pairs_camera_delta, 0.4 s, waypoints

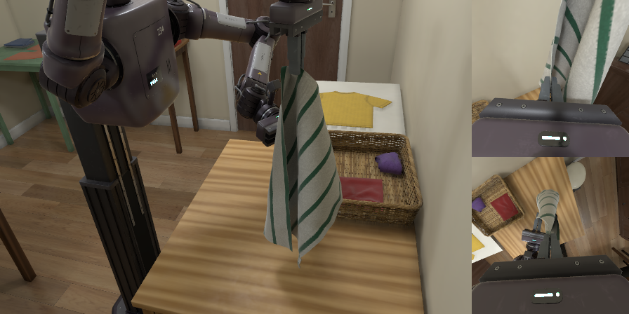R 114 -170 721, 7 83 55, -59 48 -65, 2. L 162 -16 863, 58 59 -56, -81 37 -45, 2. Base. Camera 820, -8 -84 -54

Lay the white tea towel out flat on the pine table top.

R: position x=+7 y=+12 z=-20 rotation rx=-3.6 ry=-18.7 rz=-14.5 grip=-2 | L: position x=+21 y=-27 z=+11 rotation rx=+11.9 ry=+6.8 rz=+9.3 grip=-2 | base forward=+0 left=+0 turn_left=+0.0
